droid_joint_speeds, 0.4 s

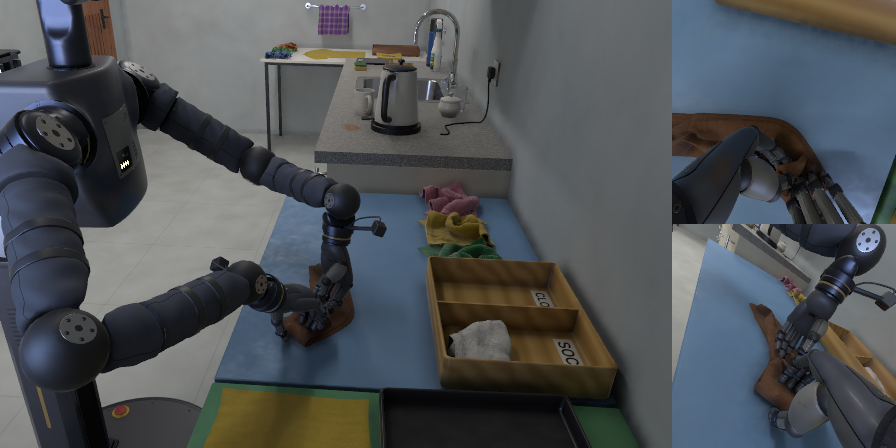R joints 40 57 -72 117 44 -35 21, 448 -125 19, 7 15 -99, 69 71 16, 37, tips 15 21 124, 21 73 125, 4 73 125, -12 73 121, -28 75 109. L joints 55 8 -64 71 66 -88 101, 497 -79 35, -51 -62 -60, -44 -40 80, 5, tips 15 -38 124, 21 -57 125, 4 -60 125, -13 -58 122, -29 -59 110. Torso joints 684. Base. Camera 500 -1004 670, 2 90 -43, 100 -2 2

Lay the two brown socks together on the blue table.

[0.07, -0.05, -0.02, -0.02, 0.08, -0.14, -0.02, 0.60, 0.000, 0.000, 0.000, 0.000, 0.000, 0.000, 0.000, 0.002, 0.002, 0.000, 0.000, 0.000, 0.000, 0.000, 0.000, 0.02, 0.01, 0.01, -0.01, 0.01, -0.02, -0.01, 0.75, 0.000, 0.012, 0.000, -0.001, -0.006, -0.001, 0.000, -0.005, 0.000, 0.000, -0.010, -0.002, 0.001, -0.006, -0.002, 0.000, 0.000, 0.000, 0.000]
